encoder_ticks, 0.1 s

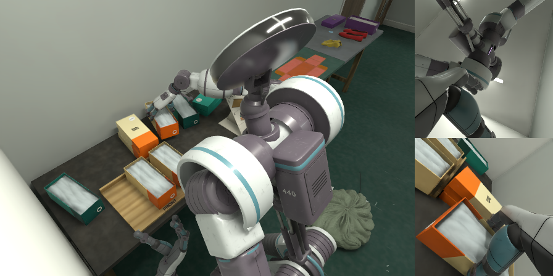R joints 75 44 -55 89 72 -53 -47, 828 -201 115, 33 -11 -94, 30 95 0, 99, tips 28 4 155, 30 124 154, 6 121 154. L joints -25 14 11 123 4 101 -38, 216 306 305, 56 15 82, 60 61 -52, 119, tips 21 14 152, 30 -130 154, 6 -130 154. Torso joints 457. Base. Camera -184 508 1100, 49 -52 -70, -73 -69 0
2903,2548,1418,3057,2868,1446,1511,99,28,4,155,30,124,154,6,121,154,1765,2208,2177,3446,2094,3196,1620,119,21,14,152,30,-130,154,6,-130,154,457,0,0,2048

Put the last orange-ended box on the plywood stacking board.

2918,2555,1427,3076,2874,1423,1526,84,27,24,156,29,115,156,6,111,154,1765,2208,2177,3445,2093,3196,1620,119,21,13,152,30,-130,154,6,-130,154,458,0,0,2048
